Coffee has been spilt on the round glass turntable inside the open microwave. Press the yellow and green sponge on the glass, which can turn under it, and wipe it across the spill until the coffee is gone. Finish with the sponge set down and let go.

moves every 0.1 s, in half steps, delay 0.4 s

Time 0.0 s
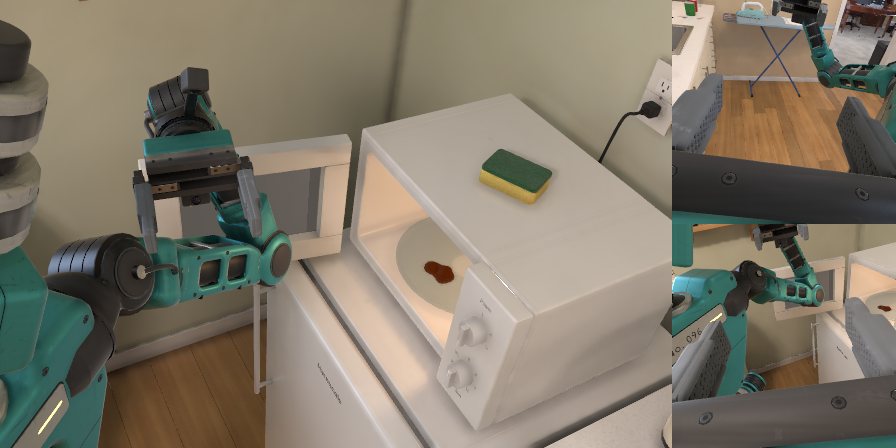C541 R492620301482507598598495518094e463678236 L477620382526508404404505474094e485685444

hold
L511496505
L526492513498496498500
L544486521494494497500
L559480528491494495500
L572474535491492495500
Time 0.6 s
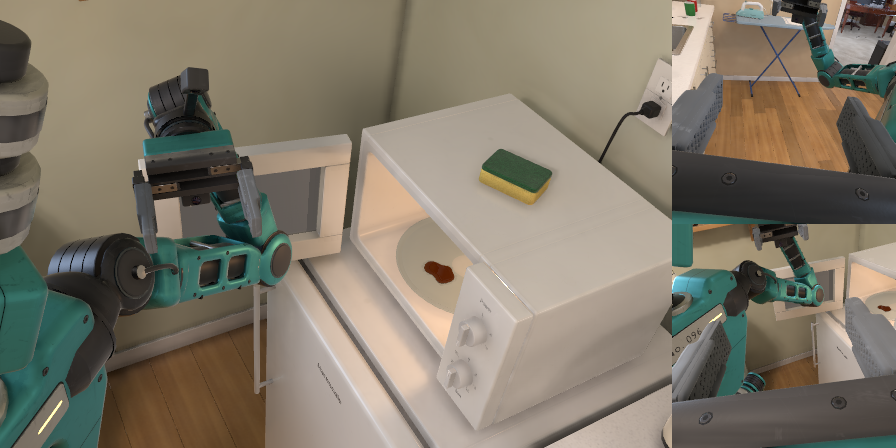C541 R492620301482507598598495518094e463678236 L478620383526508404404505474094e485685444

L585472541491488493500
L591472547491486493500
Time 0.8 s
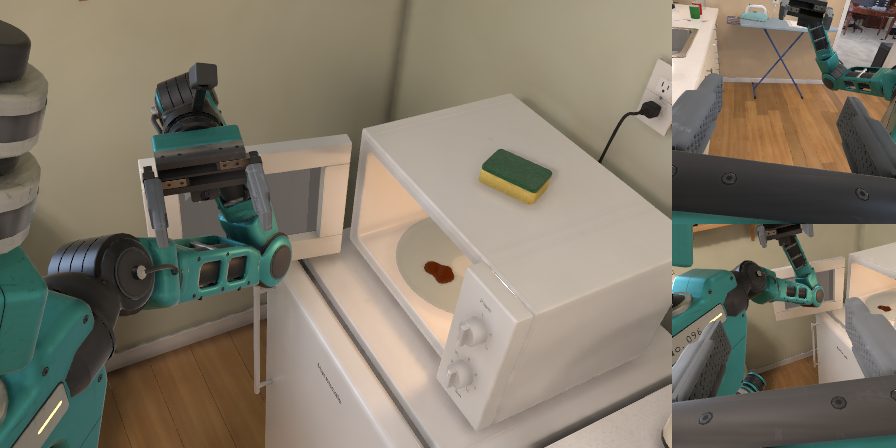C541 R492620301482507598598495518094e463678236 L482619385529506404404505472094e485687443

L592474549491486493500
L590480553493486495500
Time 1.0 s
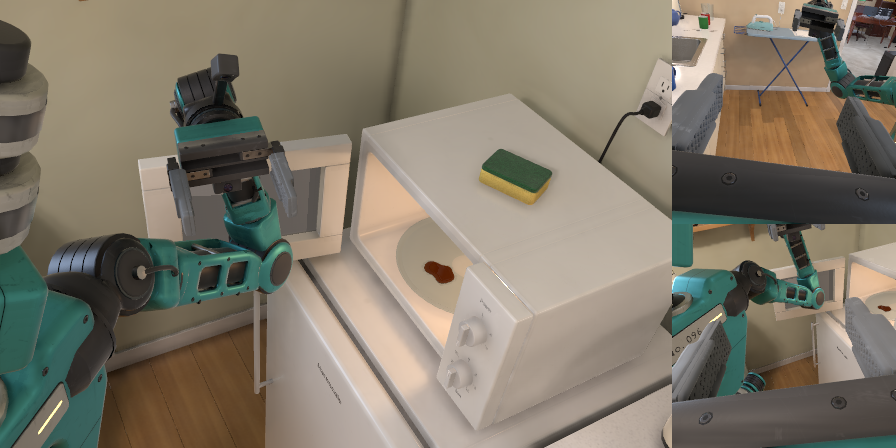C541 R492620301482507598598495518094e463678236 L490616389531502405405506469094e486687442

L590484555495484494500
L588490557498484496500
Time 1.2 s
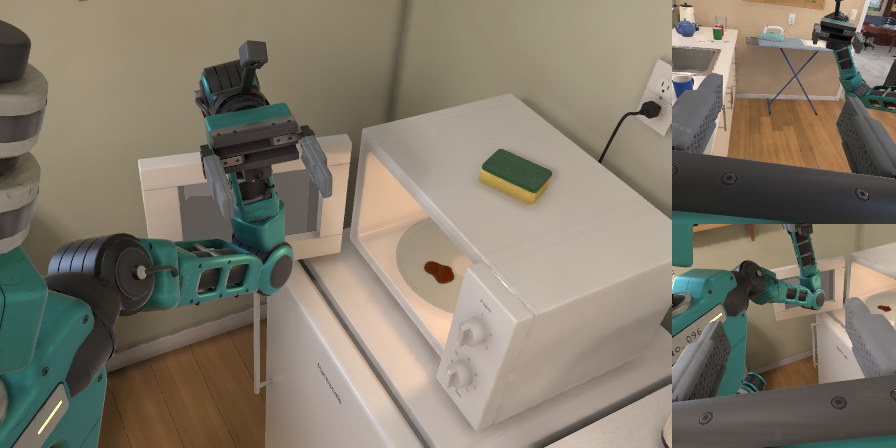C541 R492620301482507598598495518094e463678236 L500613394536498407407508464094e486687442

L587494561498482498500
L585500565500480500500
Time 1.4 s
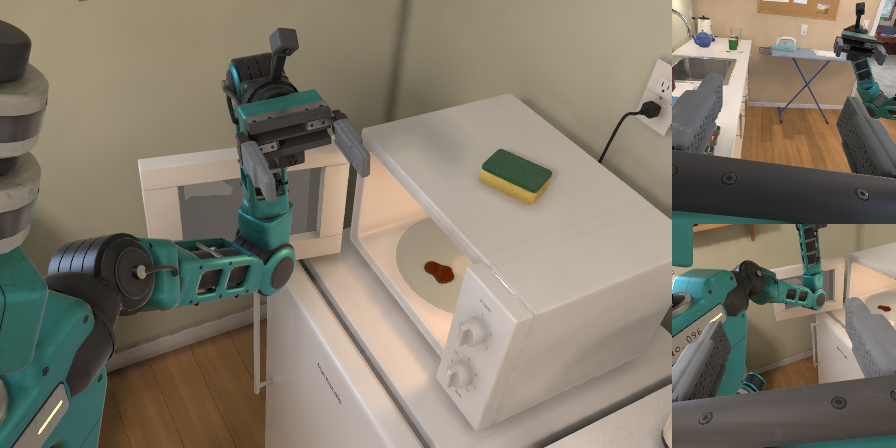C541 R492620301482507598598495518094e462678236 L507611398539495408408509461094e486687442

L583508568502480500500
L582514568504480502500
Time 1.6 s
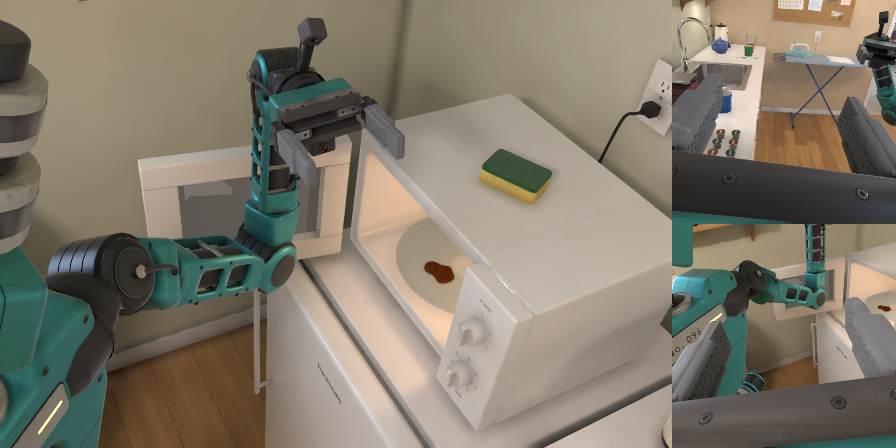C541 R492620301482507598598495518094e462678236 L519609406545494411411510455094e487685443

L580520570505480506500
L576526574507478507500
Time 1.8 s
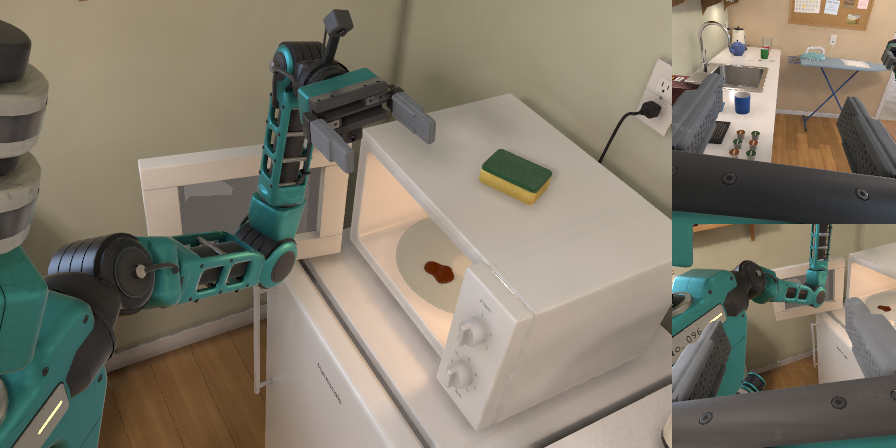C541 R492620301482507598598495518094e462678236 L526609411549493413414510450094e487684443

L572532575509478509500
L566538578509478511500
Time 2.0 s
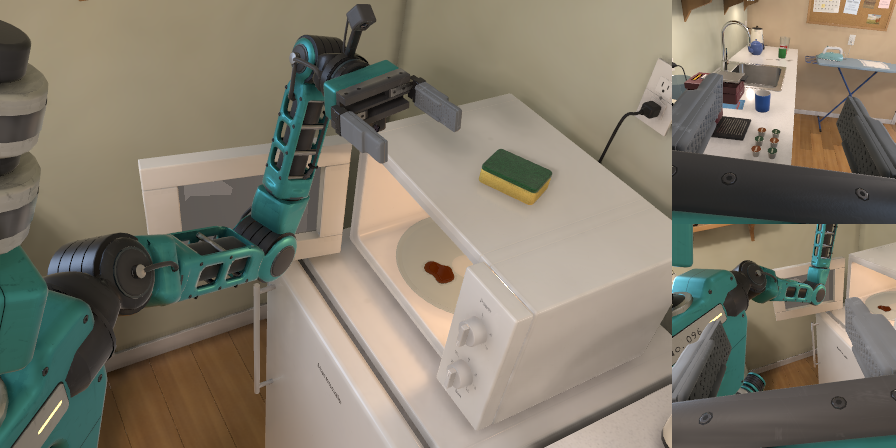C541 R492620301482507598598495518094e462678236 L538611421557495418418510443094e486682445

L562544578509476513500
L558548578510476515500
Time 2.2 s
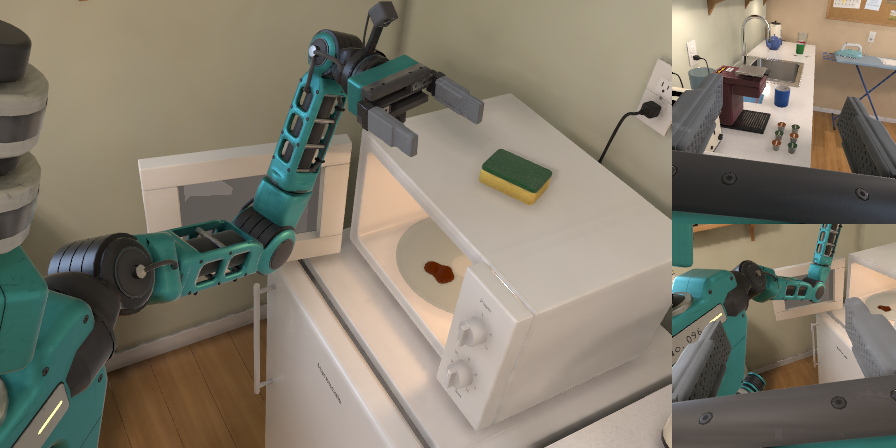C541 R492620301482507598598495518094e462678236 L546614429563499422423509437094e485679448

L554554579510476517500
L551558581510474519500
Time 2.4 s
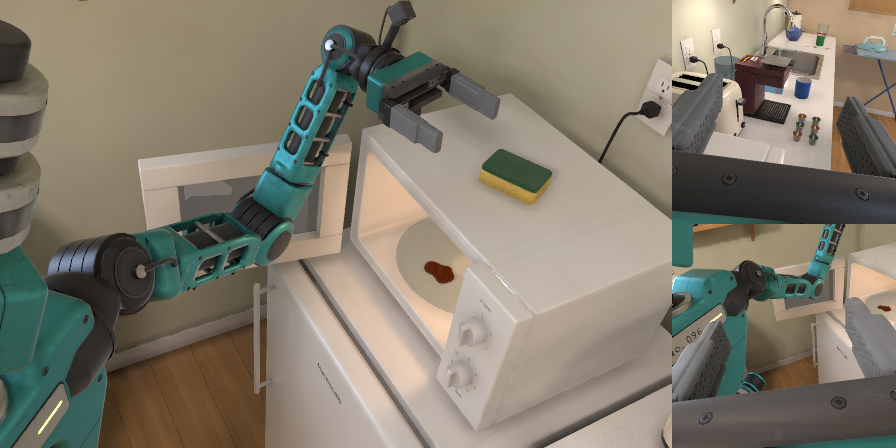C541 R492620301482507598598495518094e462678236 L552617435567503426426509433094e485678449

L547562580510474523500e494474515
L540562578510476523500
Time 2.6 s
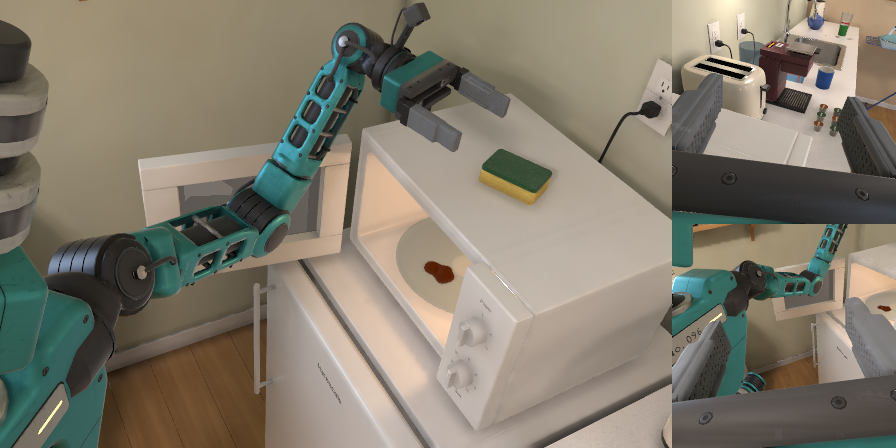C541 R492620301482507598598495518094e462678236 L560624446574511434433507426094e483674452

L536560575510476521500
L531554565508478519500
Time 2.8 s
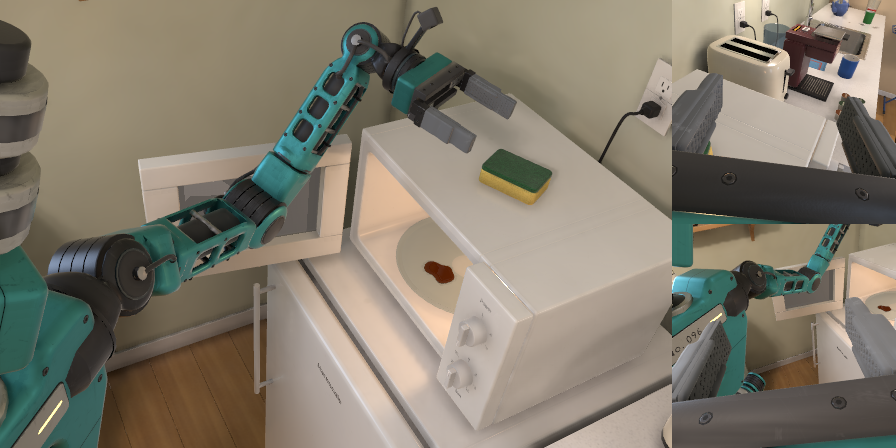C541 R492620301482507598598495518094e462678236 L564629452578516439438506422094e482673453

L524544554506482517500
L518530540503486514500
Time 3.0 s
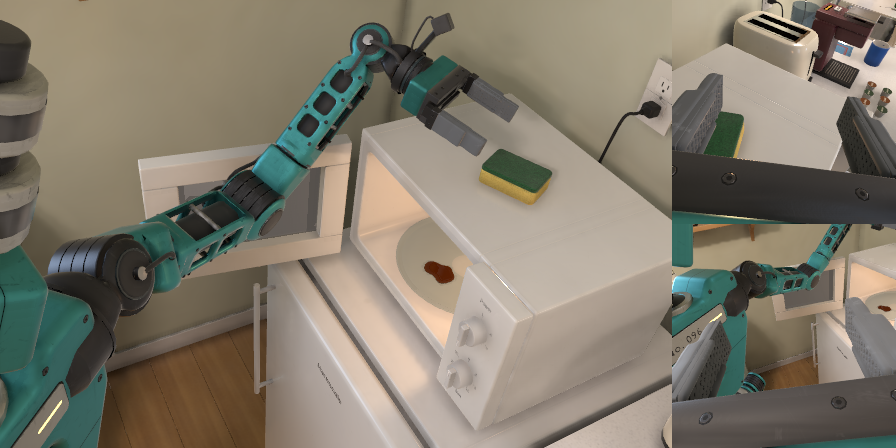C541 R492620301482507598598495518094e462678236 L570637463581528449446503416094e481669455

L513520527503490508500
L506512515500494504500
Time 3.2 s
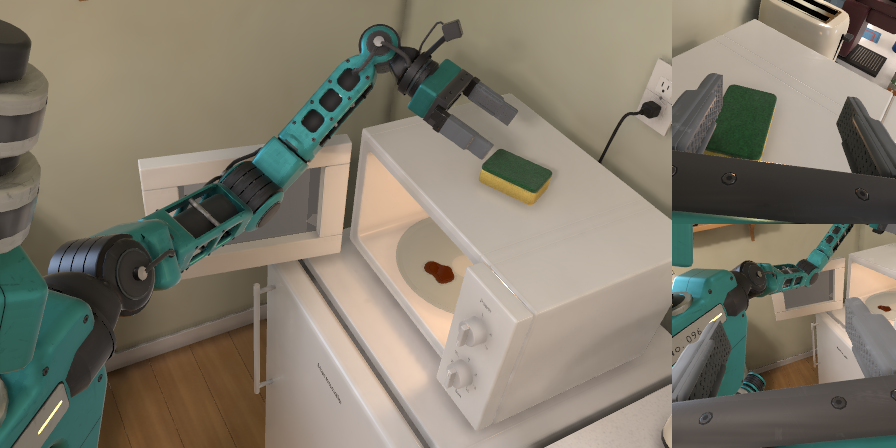C541 R492620301482507598598495518094e462678236 L573644470583535456453501412094e480666456

hold
L500500502
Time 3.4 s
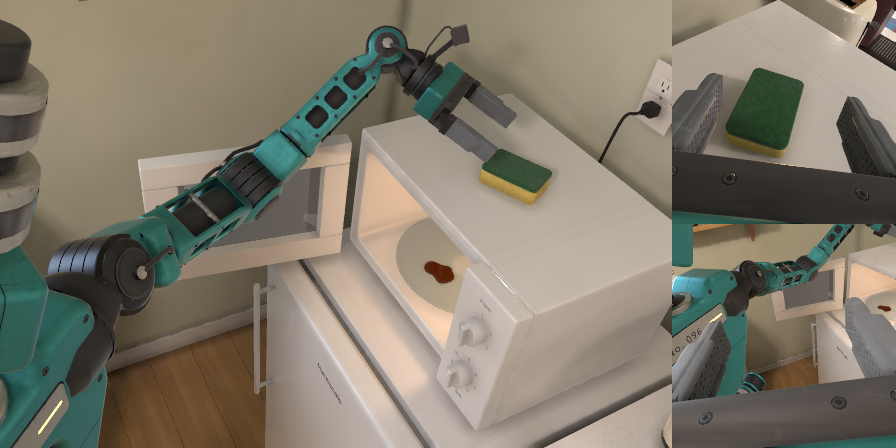C541 R492620301482507598598495518094e462678236 L575648475583540461457500410094e480663457

hold
hold
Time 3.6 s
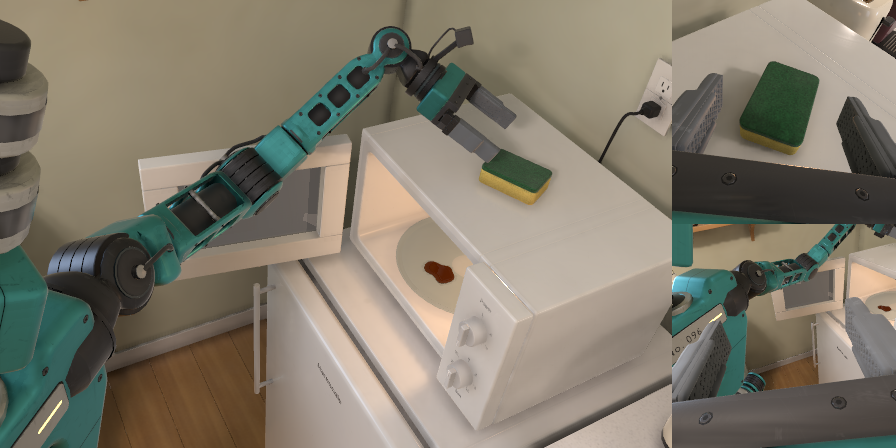C541 R492620301482507598598495518094e462678236 L576649476583542463459500409094e480662457

L508504495
L517512488
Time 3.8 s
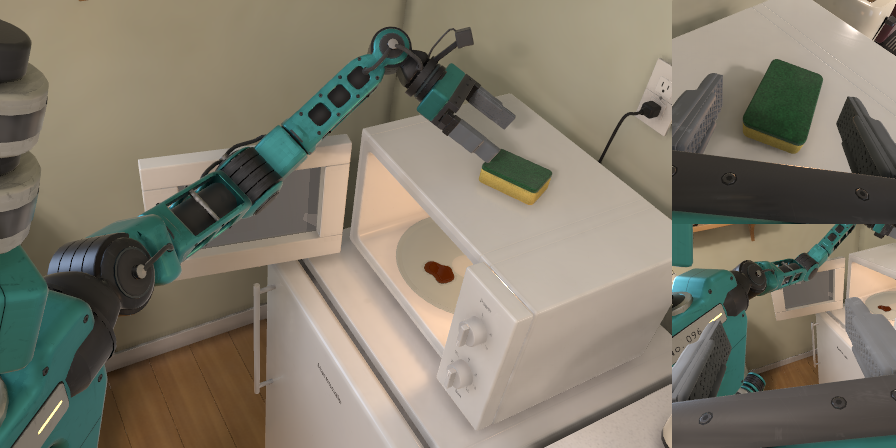C541 R492620301482507598598495518094e462678236 L576649477583542463460500409094e480662458

L530522481
L540532476
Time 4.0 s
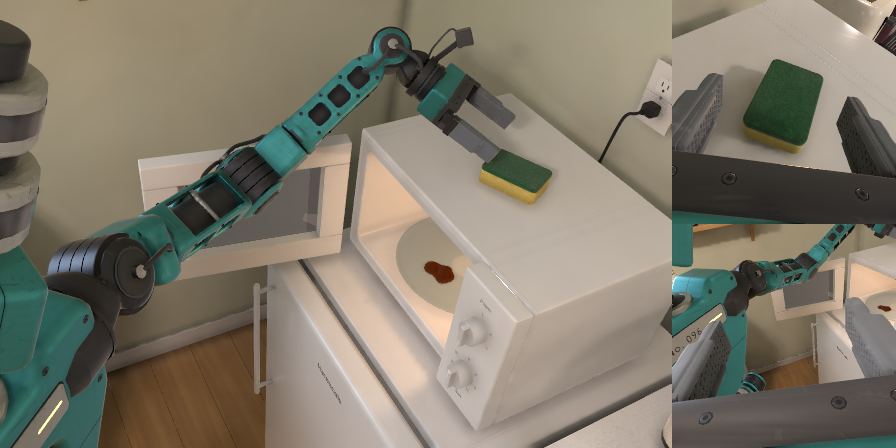C541 R492620301482507598598495518094e462678236 L576649477583542463460500409094e480662458

L538536478
L528536483
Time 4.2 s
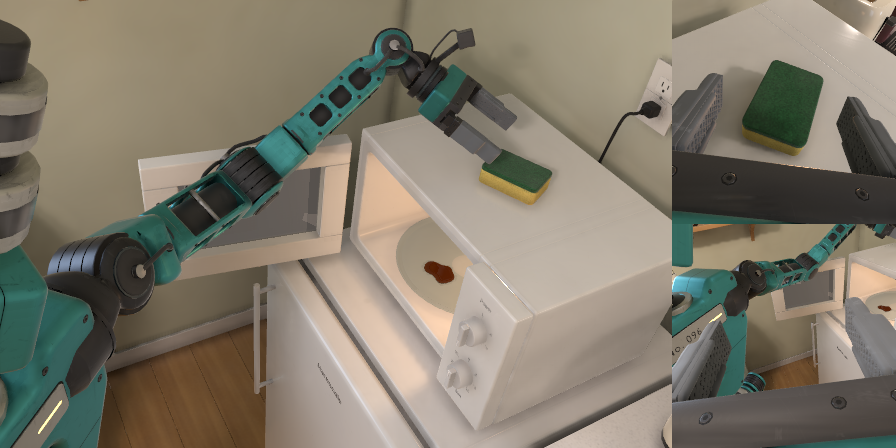C541 R492620301482507598598495518094e462678236 L577650476583542463460500409094e480662457

L519530490
L512520495
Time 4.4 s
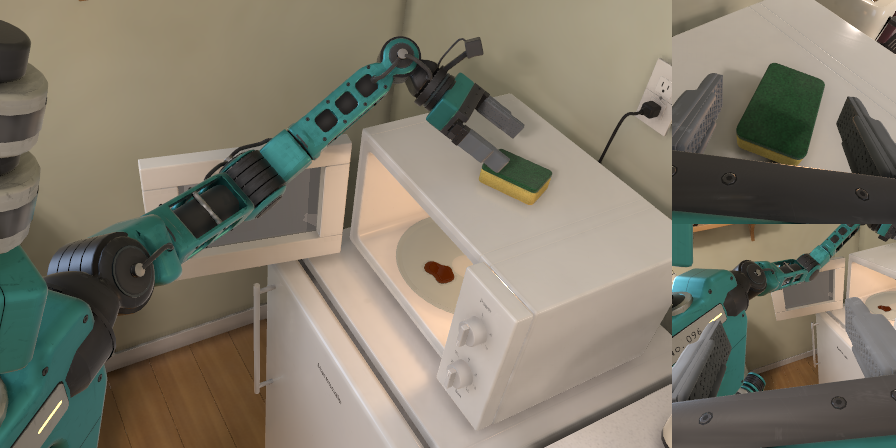C541 R492620301482507598598495518094e462678236 L582654473583542463459500409094e482663456

L506510497e507508493
hold
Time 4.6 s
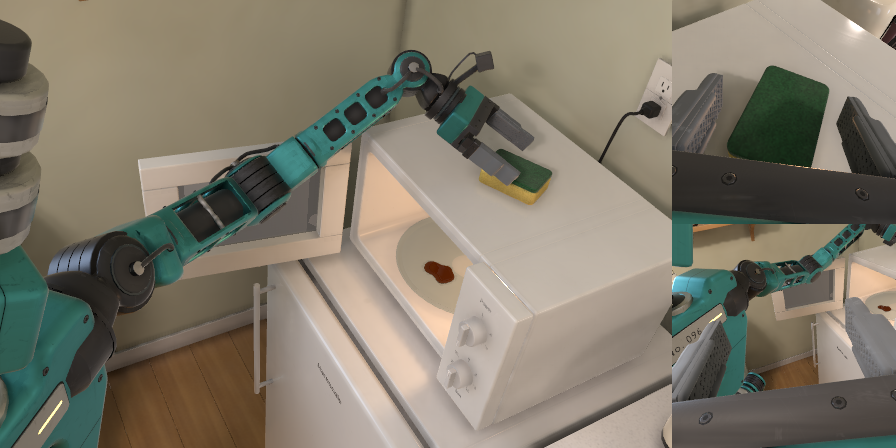C541 R492620301482507598598495518094e463678236 L585658471583542463459499409094e484665455

hold
L500500500502500500460
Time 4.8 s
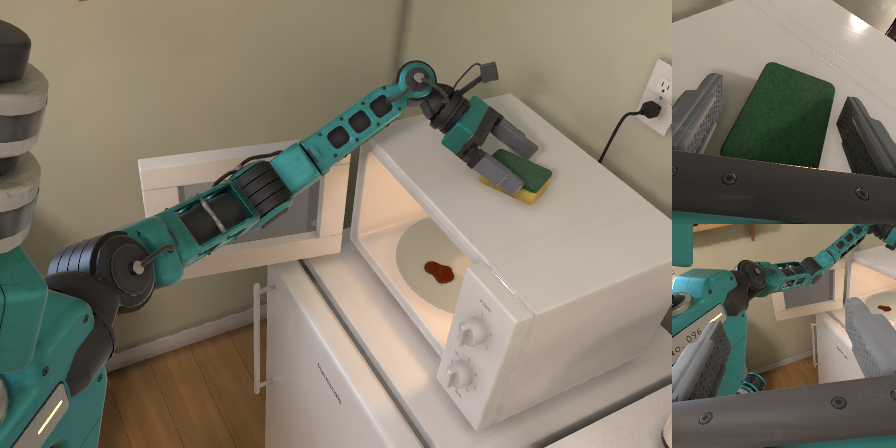C541 R492620301482507598598495518094e462678236 L587660471583542463460500409094e484666454

L500500500502500500460
L500500500500500500460
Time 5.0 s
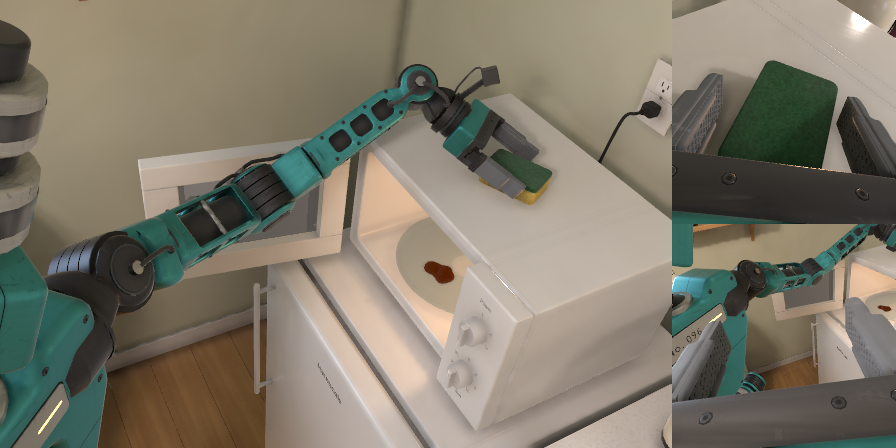C541 R492620301482507598598495518094e462678236 L587661470583542463459500409094e485666454

L500500500500500500461
hold
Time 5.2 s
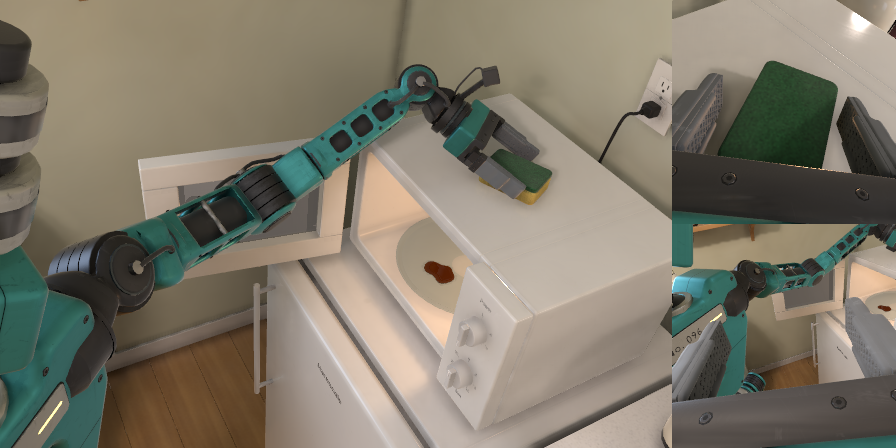C541 R492620301482507598598495518094e463678236 L587661471583542463460500409094e485667453

hold
hold
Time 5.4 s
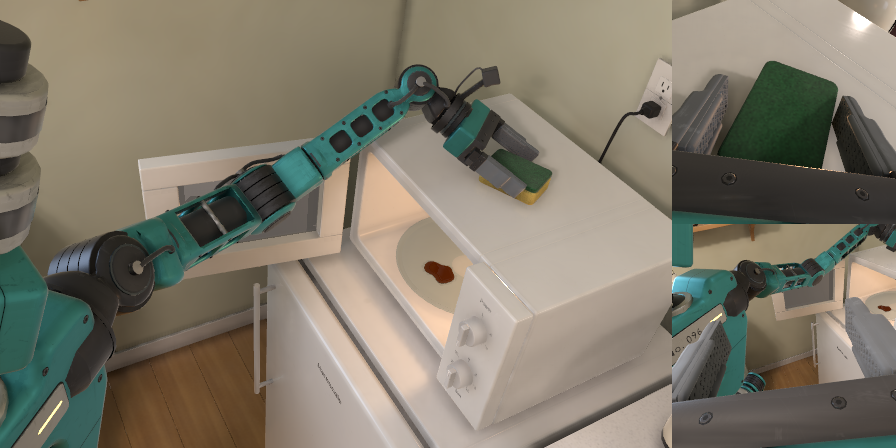C541 R492620301482507598598495518094e463678236 L587661470583542463460500409081e485667453

hold
hold
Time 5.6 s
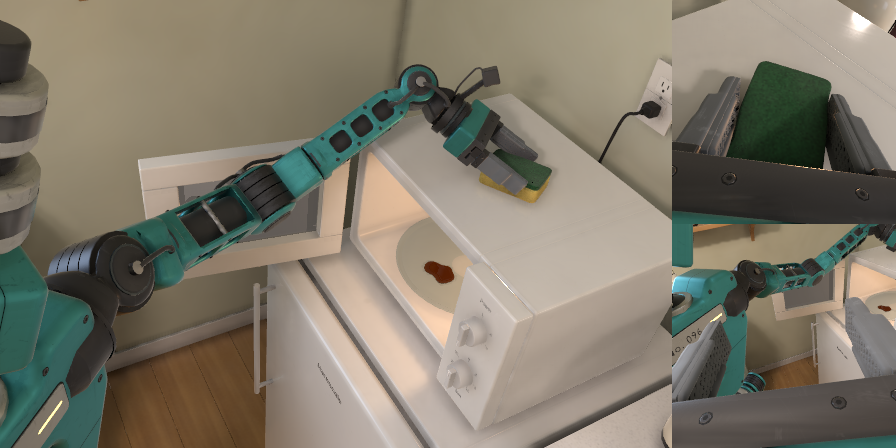C541 R492620301482507598598495518094e463678236 L587660470583542463460500409060e485667453

L498494502
L494480503
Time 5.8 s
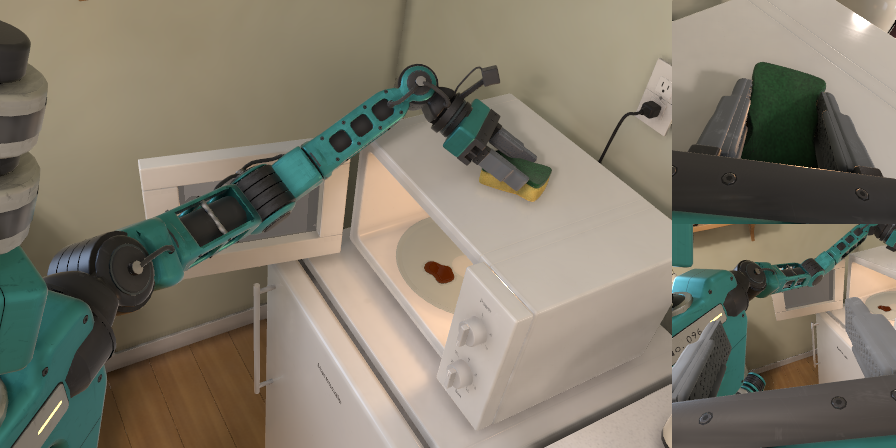C541 R492620301482507598598495518094e463678236 L587660470583542463460500409049e485666453

L492468503
L492462503
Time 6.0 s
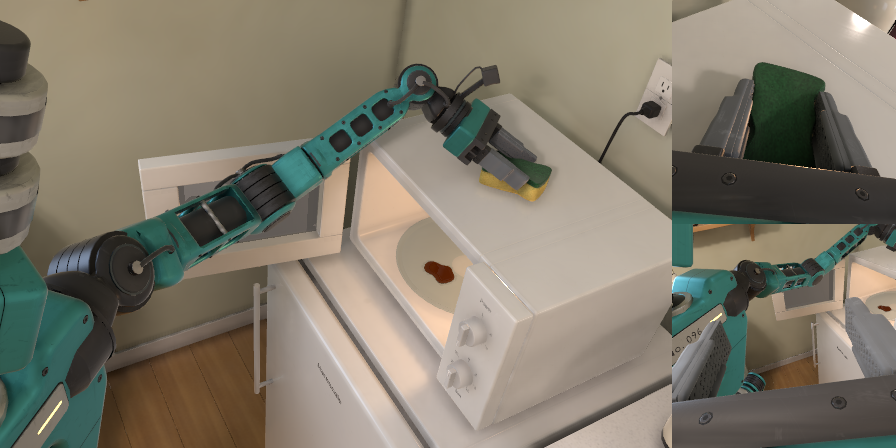C541 R492620301482507598598495518094e463678236 L587660470583542463460500409048e485666453

L494472503
L496488502
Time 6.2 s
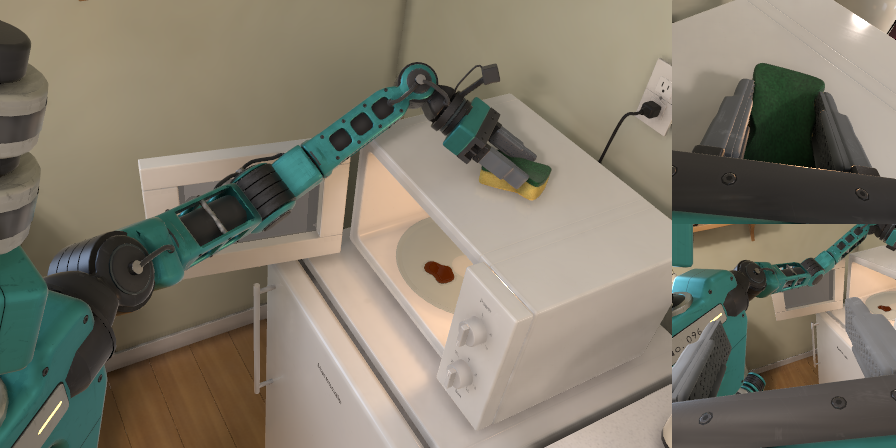C541 R492620301482507598598495518094e463678236 L587658471583542463460500409048e485665454

hold
hold
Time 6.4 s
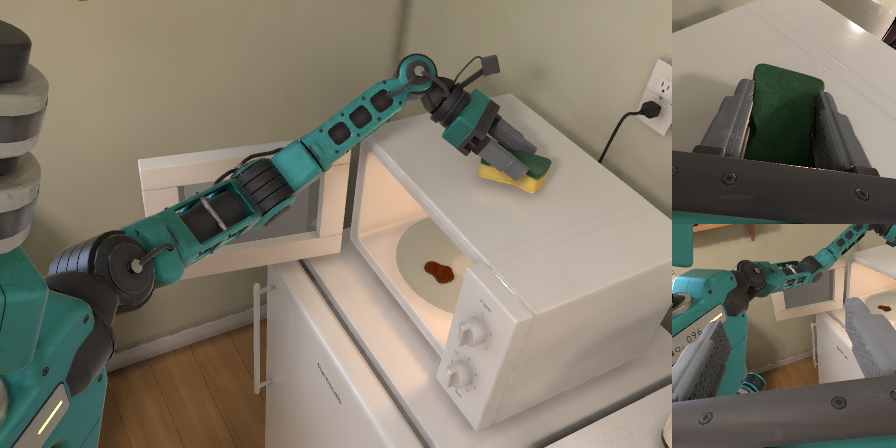C541 R492620301482507598598495518094e463678236 L586654471583542463460500409048e485663454

L498498498
L483500488
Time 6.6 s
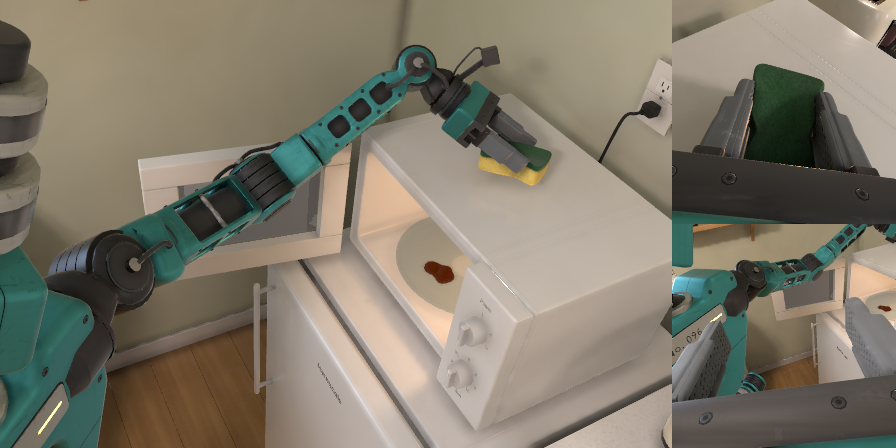C541 R492620301482507598598495518094e463678236 L585653471583542463460500409048e485662455

L463500478
L446500467498498500500
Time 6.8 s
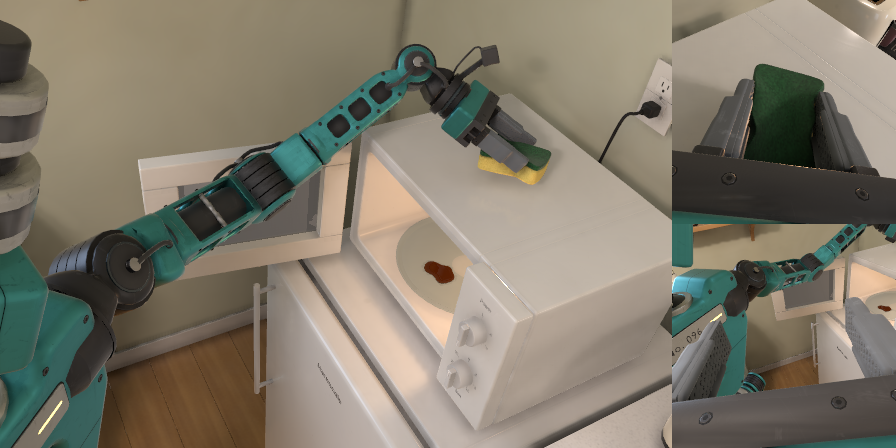C541 R492620301482507598598495518094e463678236 L585653471583542463460500409048e485662455

L436500462e467566493
L423500458e470570485
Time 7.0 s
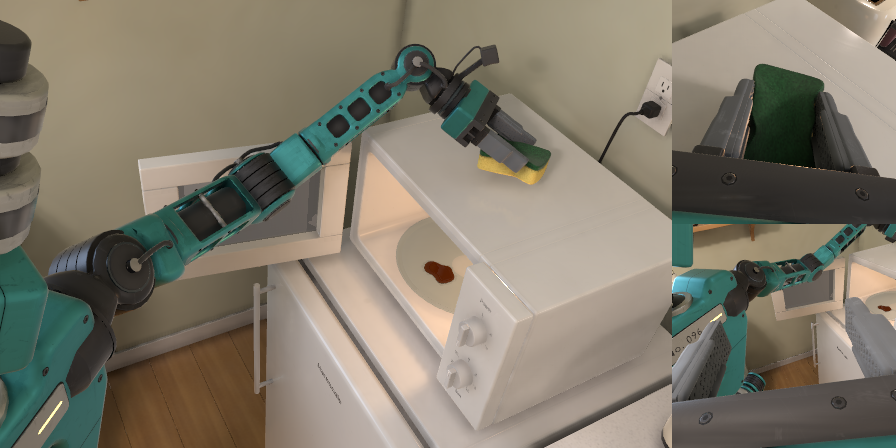C541 R492620301482507598598495518094e463678236 L584652470583542464460500409048e483664455

L415500453500498500500e468570481
L410500451e468564479
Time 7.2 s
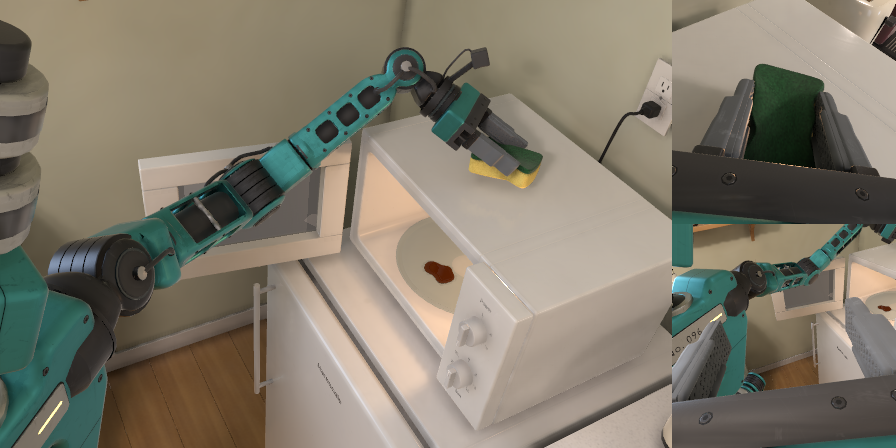C541 R492620301482507598598495518094e463678236 L580652468583542464460500408048e481666456

L410500451500498500500e469556477
L412504451500498500500e471552475
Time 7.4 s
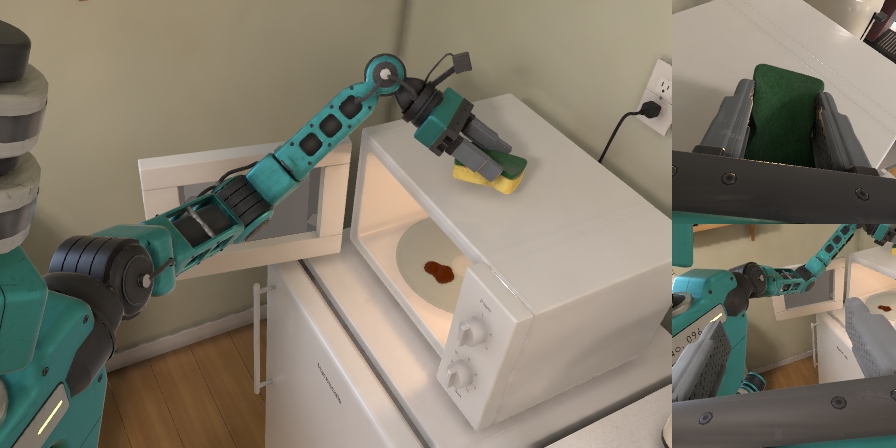C541 R492620301482507598598495518094e463678236 L570652462584542464461500408048e475678454

L413512453500496502500
L420534464498490502500
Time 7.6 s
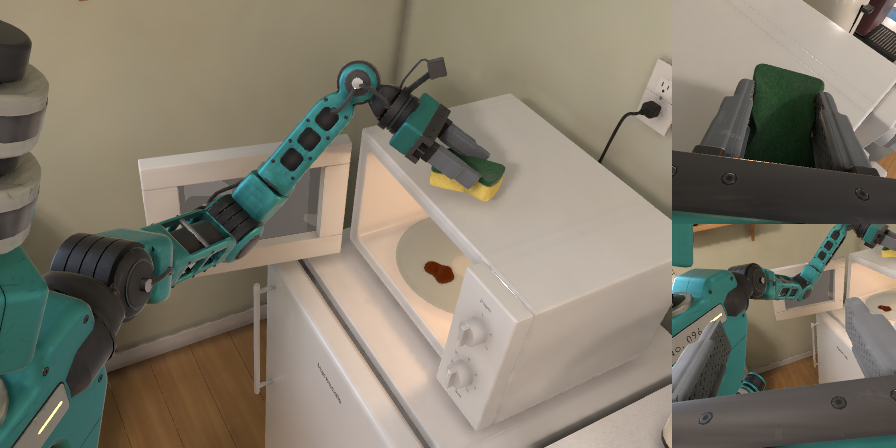C541 R492620301482507598598495518094e463678236 L560652457584541466462500407048e471685452

L431556479498482502500
L456578503500476502500
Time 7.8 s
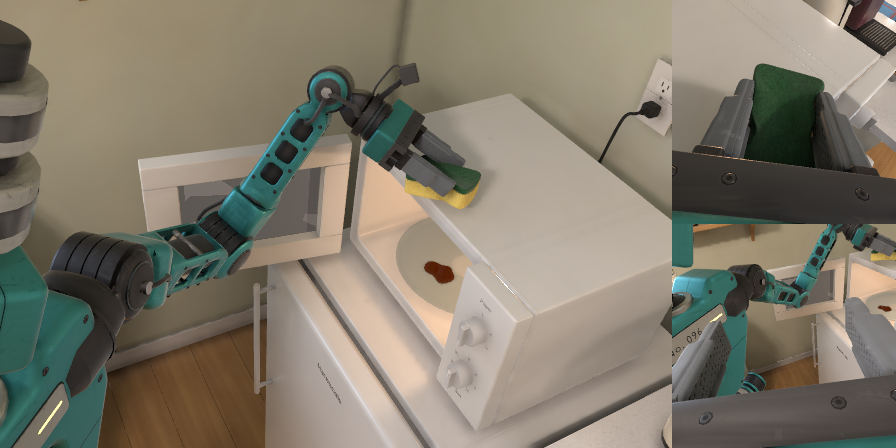C541 R492620301482507598598495518094e463678236 L550653451585541467464501407048e468691449

L480592524500472502500
L500598536500470502500
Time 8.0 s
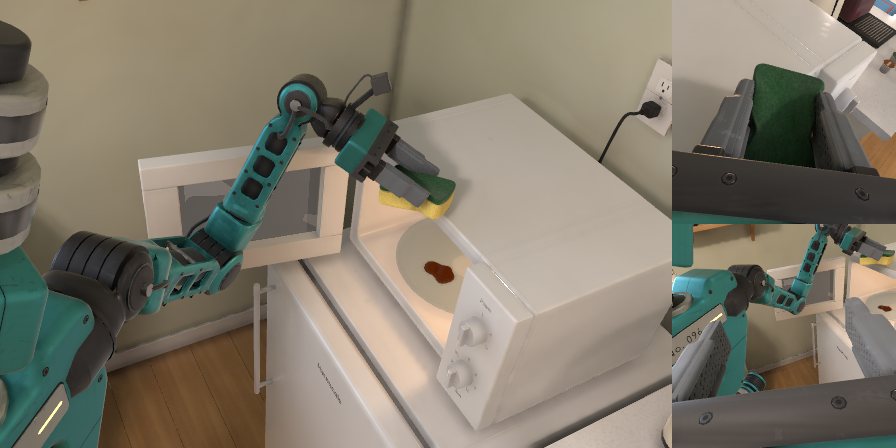C541 R492620301482507598598495518094e463678236 L541656447586541471467500405048e464698445

L512598541500468502500e467544431
L524594542500468502500e481536436
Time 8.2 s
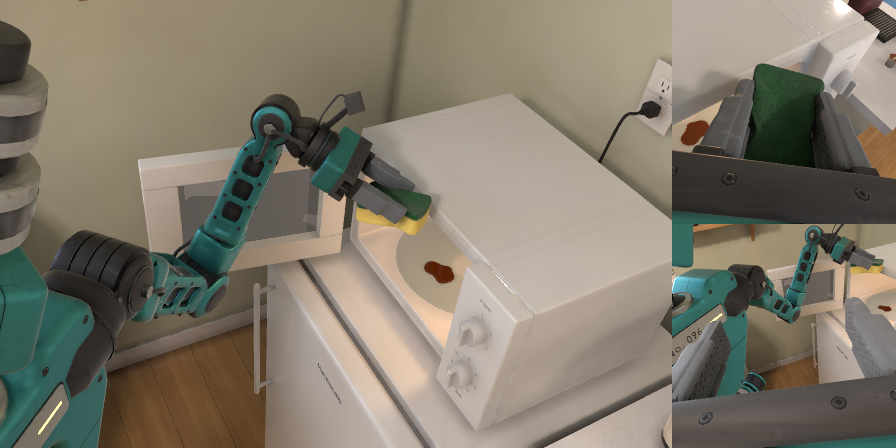C541 R492620301482507598598495518094e463678236 L536664447588542479477500403048e458705439

L535590543500468502500e492528441
L543584544500470500500
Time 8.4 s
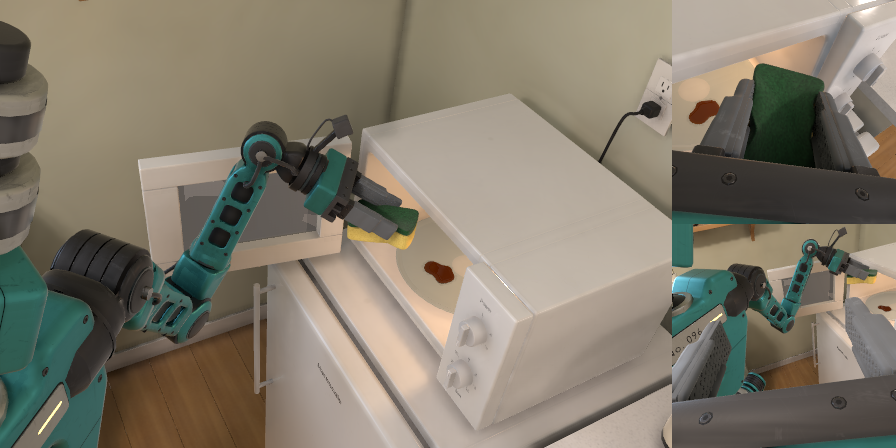C541 R492620301482507598598495518094e463678236 L536675451590542489488500401048e452711431

L549580541500470498500
L553574541500472498500
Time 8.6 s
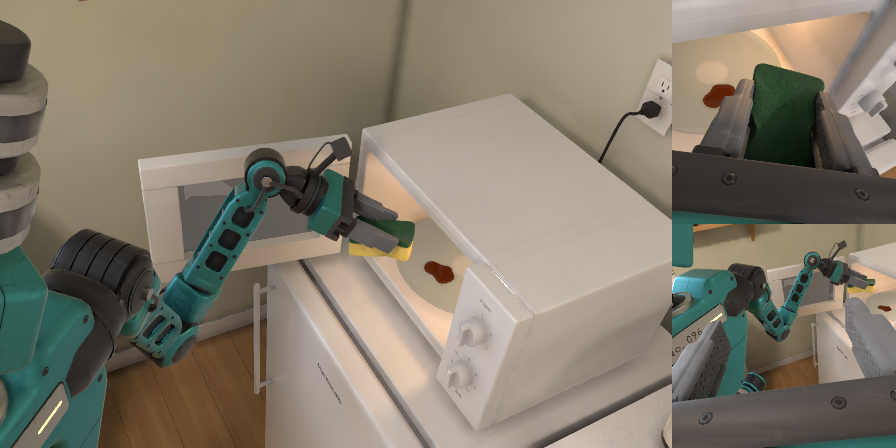C541 R492620301482507598598495518094e463678236 L538685456590543500500500400048e450716424

L554566539500476498500
L556554532500484500500
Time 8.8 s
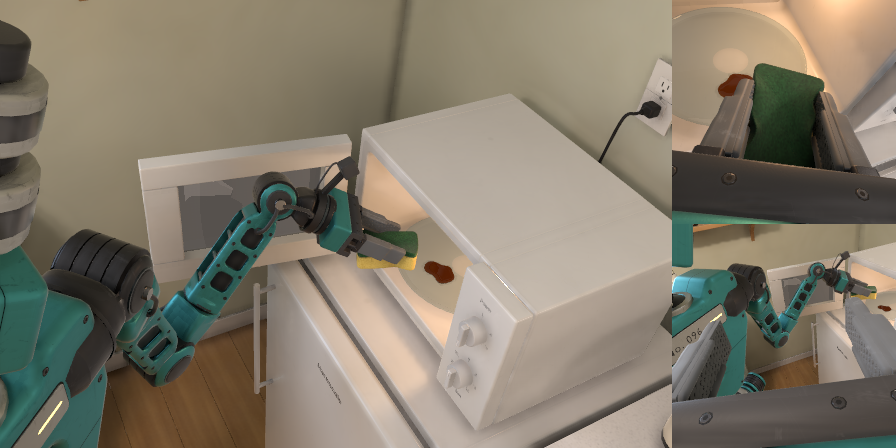C541 R492620301482507598598495518094e463678236 L542694461590543510512500401048e450718418

L551542527500490500500
L538532520
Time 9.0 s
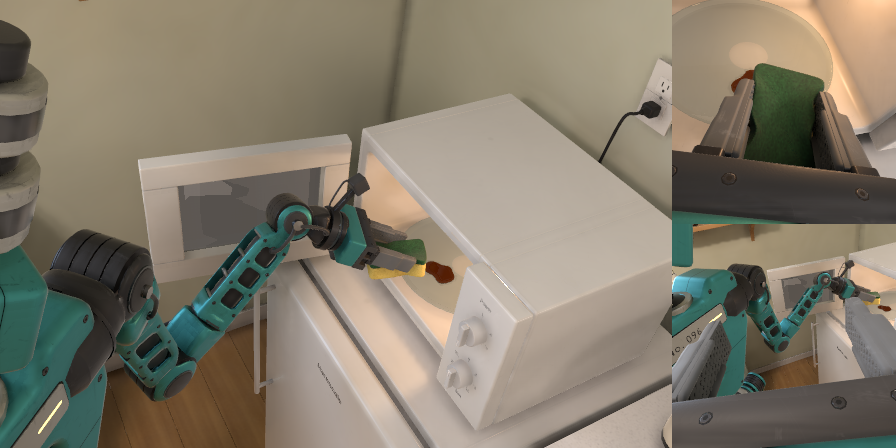C541 R492620301482507598598495518094e462678236 L548703465588543520522500402048e453719414

L526530513
L515522506
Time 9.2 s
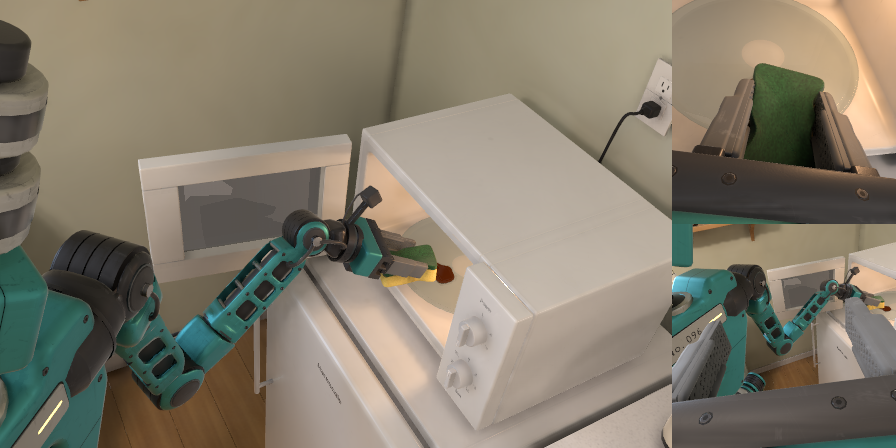C541 R492620301482507598598495518094e462678236 L554709469587543526528500404048e456719412

L506520501
hold
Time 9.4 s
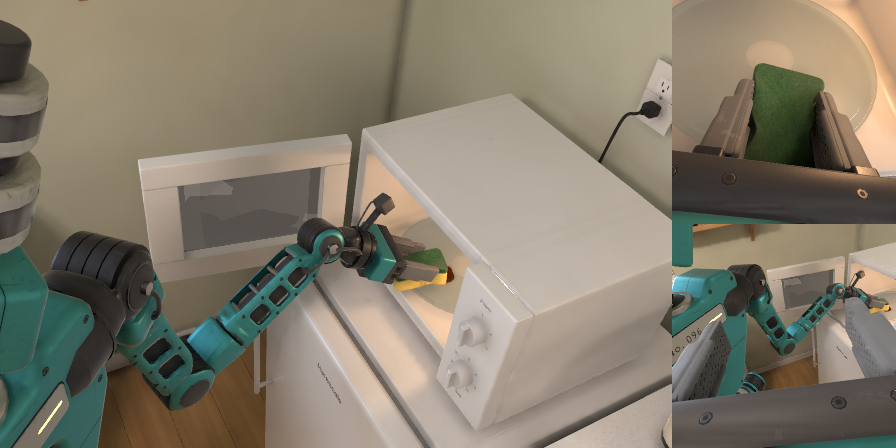C541 R492620301482507598598495518094e462678236 L558713472586543527530500405048e459719412

hold
hold
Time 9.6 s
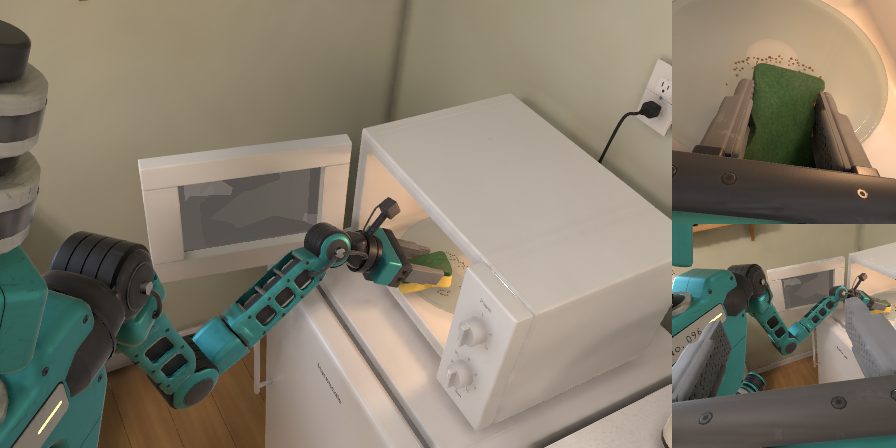C541 R492620301482507598598495518094e462678236 L560715473587542528530500405048e460718413

hold
hold
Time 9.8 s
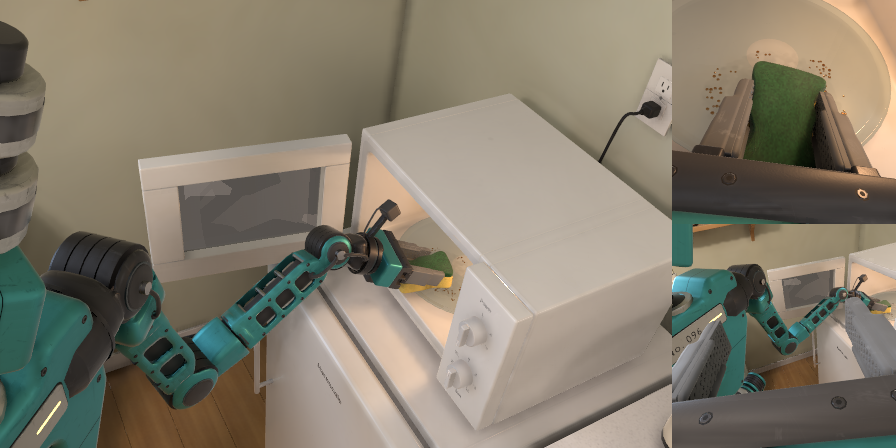C541 R491620301482507598598495518094e462678236 L560716473587541528530500405049e460718412

hold
hold
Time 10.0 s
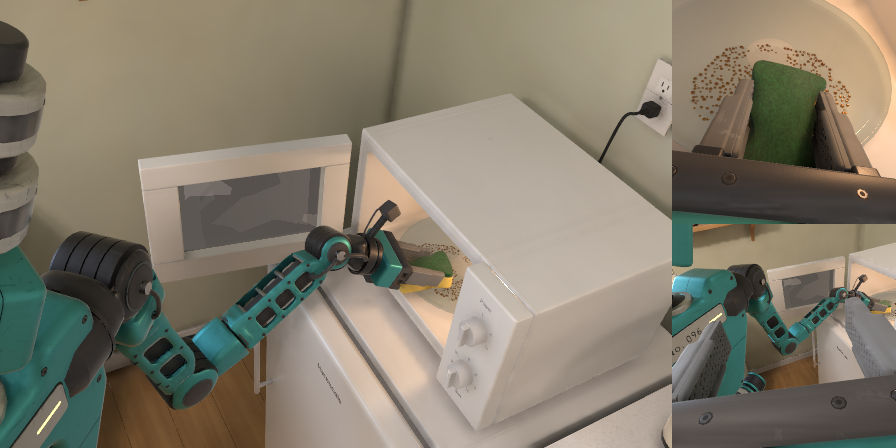C541 R491620301482507598598495518094e462678236 L560716473587542528530500405049e460718412

hold
hold
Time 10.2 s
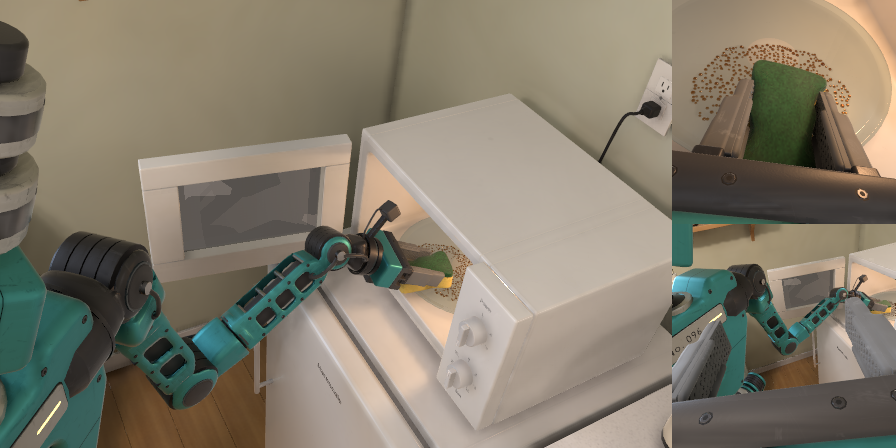C541 R491620301482507598598495518094e462678236 L560716473587542528530500405049e460718412

hold
hold
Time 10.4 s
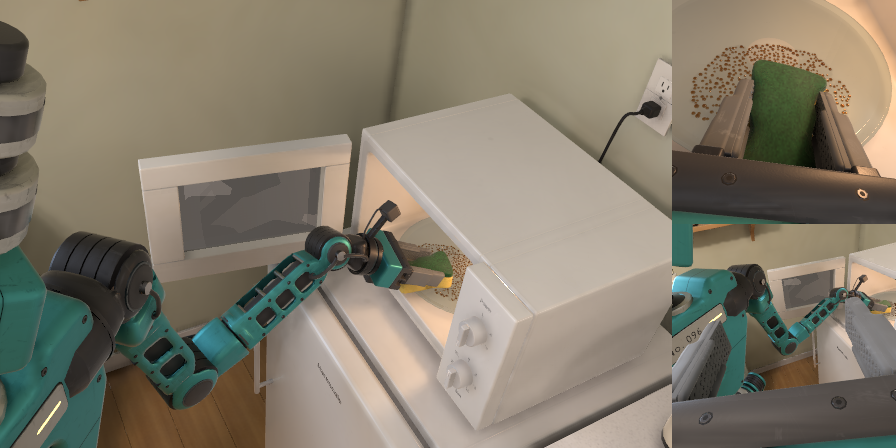C541 R491620301482507598598495518094e462678236 L560716473587542528530500405049e460718412

hold
hold
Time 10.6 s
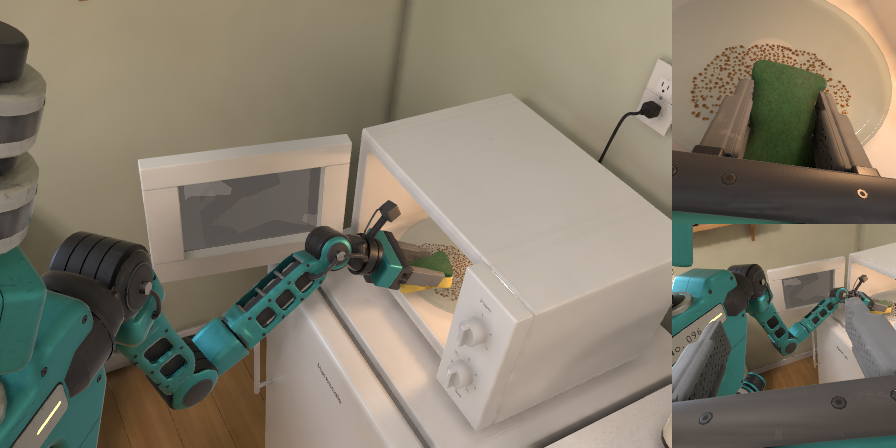C541 R491620301482507598598495518094e462678236 L560716473587542528530500405049e460718412

hold
hold
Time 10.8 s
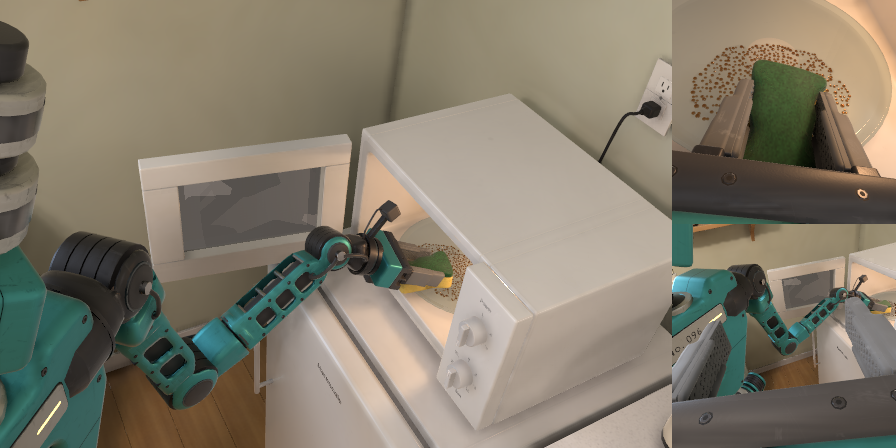C541 R491620301482507598598495518094e463678236 L560716473587542528530500405049e460718412

hold
hold
